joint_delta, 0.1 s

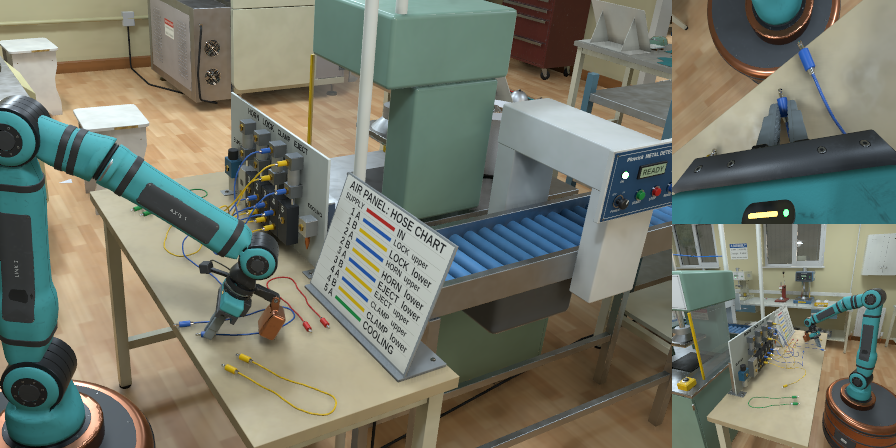R joints 46 -2 125 -1 86 -3, 334 -291 17, -35 33 -87, 68 73 0, 12. Camera -533 -1411 984, 68 59 -44, 68 -73 5

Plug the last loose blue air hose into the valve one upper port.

R497493490500513497488
